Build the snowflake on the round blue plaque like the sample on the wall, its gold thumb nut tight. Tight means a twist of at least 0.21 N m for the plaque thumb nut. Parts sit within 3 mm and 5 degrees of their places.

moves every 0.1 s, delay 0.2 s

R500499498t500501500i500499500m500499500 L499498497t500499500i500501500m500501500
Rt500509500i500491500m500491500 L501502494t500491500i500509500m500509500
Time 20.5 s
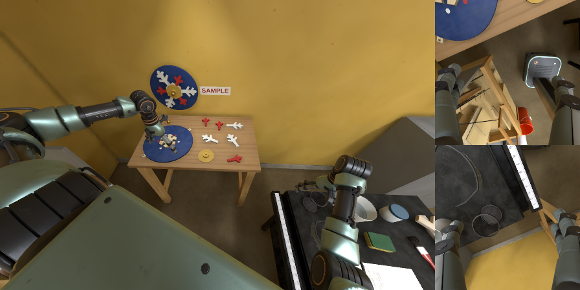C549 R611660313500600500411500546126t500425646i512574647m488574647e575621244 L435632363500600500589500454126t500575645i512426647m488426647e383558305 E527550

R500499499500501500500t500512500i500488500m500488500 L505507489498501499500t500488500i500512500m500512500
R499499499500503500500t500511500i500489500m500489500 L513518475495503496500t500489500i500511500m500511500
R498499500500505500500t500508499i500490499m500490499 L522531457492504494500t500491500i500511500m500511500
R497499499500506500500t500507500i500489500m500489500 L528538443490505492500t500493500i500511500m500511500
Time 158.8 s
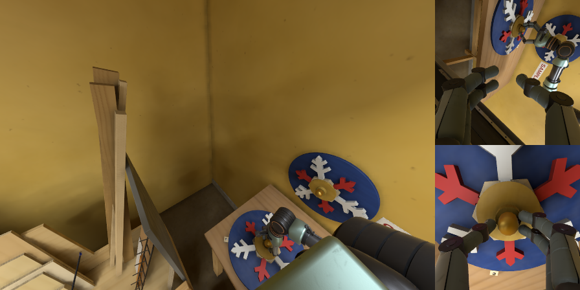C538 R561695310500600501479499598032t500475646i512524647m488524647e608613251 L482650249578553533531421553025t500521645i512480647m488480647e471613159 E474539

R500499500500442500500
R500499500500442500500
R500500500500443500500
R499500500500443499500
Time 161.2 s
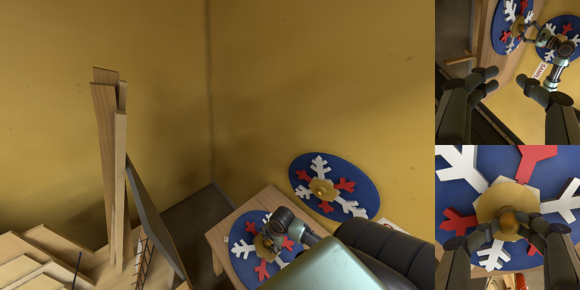C538 R560695311500600500546500411021t500481645i512518646m488519647e607613251 L482650249578553533531421553025t500521645i512480647m488480647e471613159 E474539

R501499500500523499500
R501499500500547499500
R501500500500557500500
R501500500500559500500
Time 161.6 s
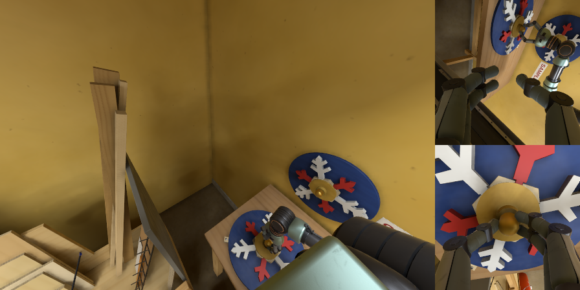C538 R561695311500600500543500410021t500481645i512518646m488519647e608613252 L482650249579553533531421553025t500521645i512480647m488480647e471613159 E474539

R501499499500559500500
R501499499500558500500
R501500499500558500500
R501499499500559500500
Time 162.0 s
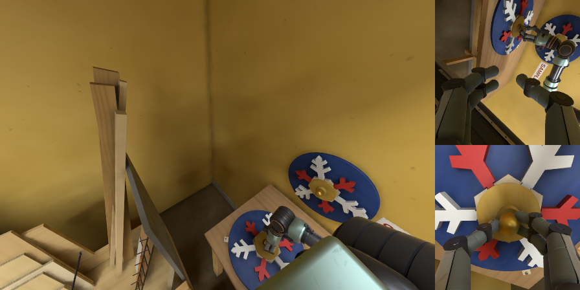C538 R561695311500600500453500412021t500481645i512519646m488519647e608613252 L482650249578553533531421553025t500521645i512480647m488480647e471613159 E474539

R500499499500558500500
R500500499500557500500
R500499499500558500500
R500499499500558500500
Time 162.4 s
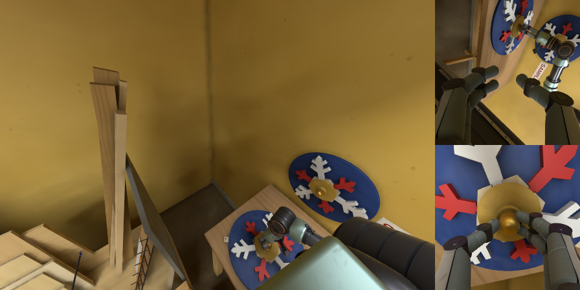C538 R561695311500600500403500477021t500481645i512519646m488519647e608612252 L482650249578553533531421553025t500521645i512480647m488480647e471613159 E474539

R500500499500558500500
R500499500500558500500
R500499500500558500500
R499500500500559500500
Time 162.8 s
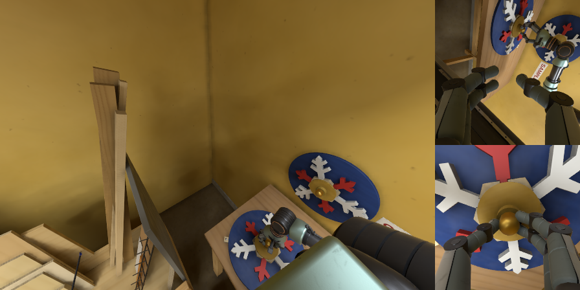C538 R561695310500600500419500558021t500481645i512519646m488519647e609612251 L482650249578553533531421553025t500521645i512480647m488480647e471613159 E474539

R499499500500558500500
R500499500500558500500
R500500501500559500500
R500500501500558500500
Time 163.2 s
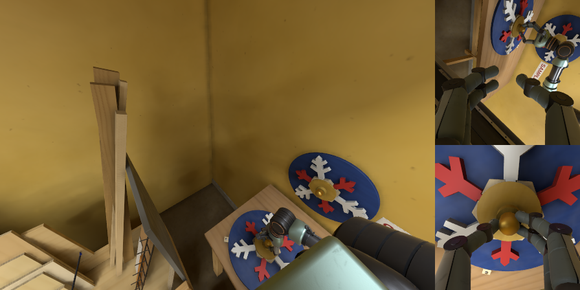C538 R561695310500600501489499599021t500481645i512519646m488519647e608613251 L482650249578553533531421553025t500521645i512480647m488480647e471613159 E474539

R500499501500557500500
R500499501500559500500
R500500501500558500500
R500500501500557500500
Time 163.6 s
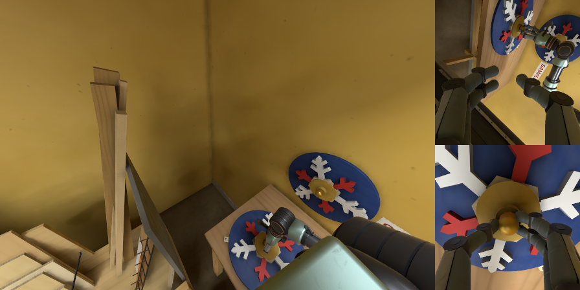C538 R561695310500600500568500573021t500481645i512518646m488519647e608613251 L482650249579552533531421553025t500521645i512480647m488480647e471613159 E474539

R501499501500558500500
R501499501500559500500
R501500500500557500500t500511496i500493498m500492497
R501500500500540500500t500505498i500497499m500496498
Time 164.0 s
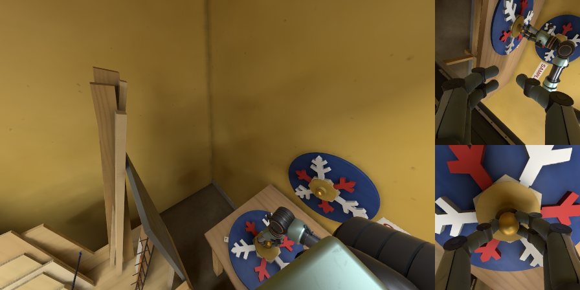C538 R560695311500600500600500497021t500481646i512518646m488519647e607613251 L482650249578553533531421553025t500521645i512480647m488480647e471613159 E474539

Rt500499500i500501500m500501500
R500499500500486500500t500498500i500502500m500502500
R500499499500460500500t500498500i500504500m500503500
R499500499500445500500t500497500i500504500m500504500
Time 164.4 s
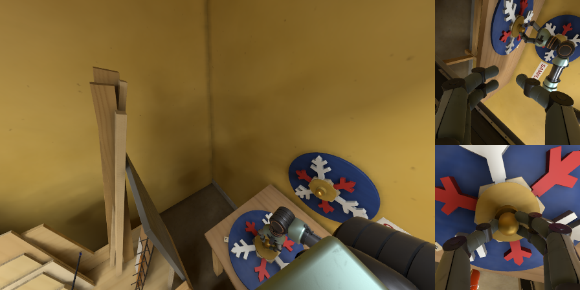C538 R561695311500600500583500444021t500480646i512518646m488519646e607613251 L482650249578553533531421553025t500521645i512480647m488480647e471613159 E474539

R499500499500442500500t500497500i500503500m500504500
R499499499500443500500
R500499499500443500500i500501500
R500499499500442500500
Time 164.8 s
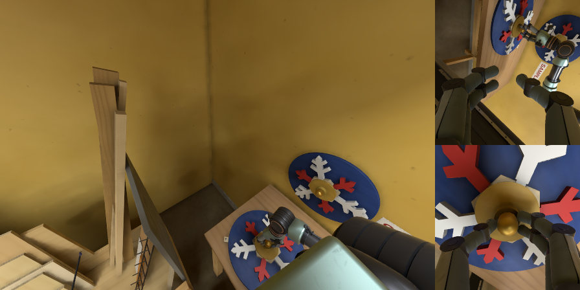C538 R560695310500600500599500511029t500476646i512522646m488523647e607613251 L481650249578553533531421553025t500521645i512480647m488480647e471613159 E474539

R500499499500442500500i500501500
R500499499500443500500
R500499500500442500500
R500500500500443500500
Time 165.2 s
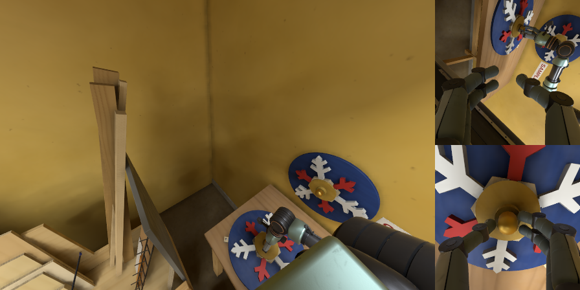C538 R561695310500600500559500581032t500475646i512523646m488524647e607613251 L482650249578553533531421553025t500521645i512480647m488480647e471613159 E474539

R500500500500442500500
R500499500500442500500
R500499500500442500500
R500499500500441500500
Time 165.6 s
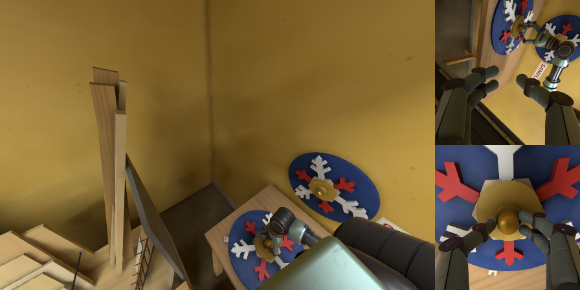C538 R561695310500600500478500598032t500475646i512524646m488524647e608613251 L482650249578553533531421553025t500521645i512480647m488480647e471613159 E474539

R500500500500441500500
R500500500500442500500
R500499500500442500500
R500499501500443500500
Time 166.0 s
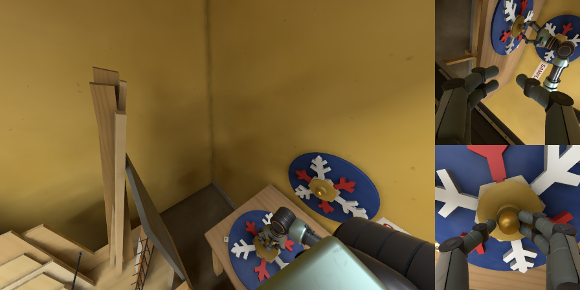C538 R561695310500600500412500548032t500475646i512524646m488524647e608612251 L481650249578553533531421553025t500521645i512480647m488480647e471613159 E474539

R499499501500443500500
R499499501500443499500
R499499500500441499500
R498500500500441500500
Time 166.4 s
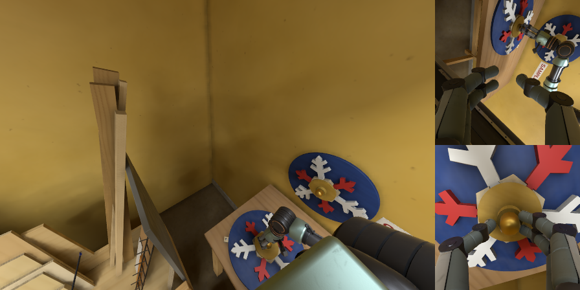C538 R561695311500600500403500477032t500475646i512524646m488524647e608612252 L482650249578553533531421553025t500521645i512480647m488480647e471613159 E474539

R498500500500443500500
R499499500500443500500
R499499500500442500500t500506500i500496501m500495500
R499499500500442500500
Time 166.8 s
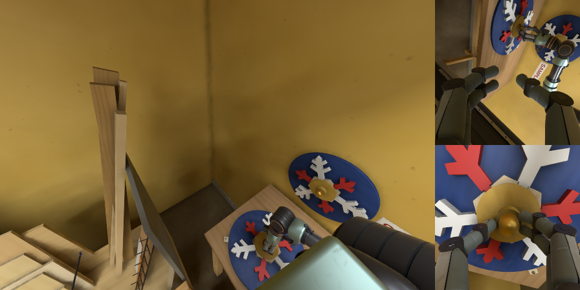C538 R561695311500600500462500407032t500475646i512524646m488524647e607613251 L482650249578553533531421553025t500521645i512480647m488480647e471613159 E474539

R498499500500454500500i500496500m500495500
R499499500500474500500t500501500i500495500m500495500
Rt500505498i500497499m500497499
Rt500509497i500495498m500495498
